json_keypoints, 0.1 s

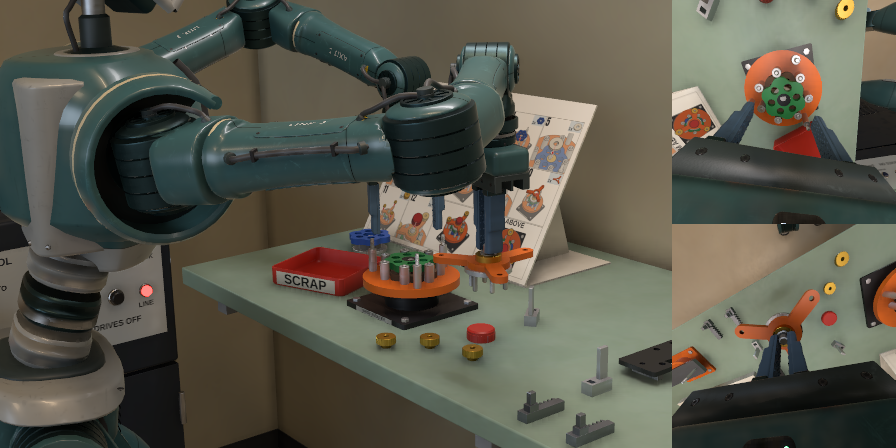R 443 -223 173, 1 0 -100, -1 100 0, 11. L 461 58 127, 0 0 -100, -97 22 0, 80. Base. Camera -191 -1375 554, 34 90 -26, 93 -36 -4
{"right": {"points": [441.5, -223.4, 293.4, 442.7, -238.8, 173.4, 442.5, -207.7, 173.5]}, "left": {"points": [461.2, 58.1, 247.1, 412.7, 68.9, 127.0, 510.2, 46.5, 127.3]}, "base": [0.0, 0.0, 0.000]}

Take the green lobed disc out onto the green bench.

{"right": {"points": [441.2, -223.3, 294.6, 442.5, -233.4, 174.6, 442.3, -213.0, 174.6]}, "left": {"points": [462.0, 58.4, 246.2, 413.6, 69.3, 126.0, 511.0, 46.8, 126.3]}, "base": [-0.2, -0.1, 0.000]}
